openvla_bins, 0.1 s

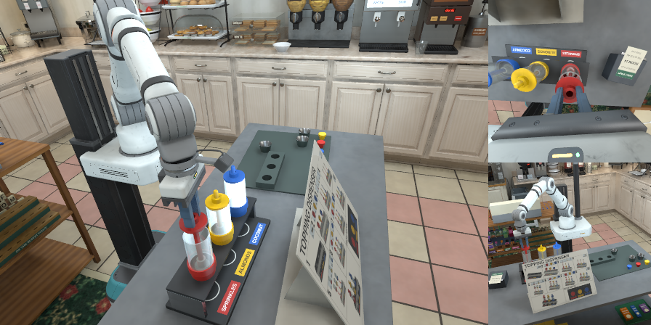R -107 111 631, 7 83 55, -20 55 -81, 24. Base. Camera 690, -6 -84 -54

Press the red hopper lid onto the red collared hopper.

128 128 128 128 128 128 26 128 128 128
